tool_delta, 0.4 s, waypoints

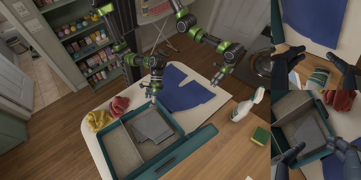R -4 669 399, -29 94 -16, -13 12 98, 50, tips 0 -34 145, 12 33 147, -12 33 147. L 456 758 550, -37 86 -36, 73 50 46, 50, tips 0 34 145, 12 -33 147, -12 -33 147. Base. Camera 895, -11 81 58, 99 13 0

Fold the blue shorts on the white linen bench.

R434508512498487485501t500500500i500500500m500500500 L513494506492516555501t500499500i500500500m500500500
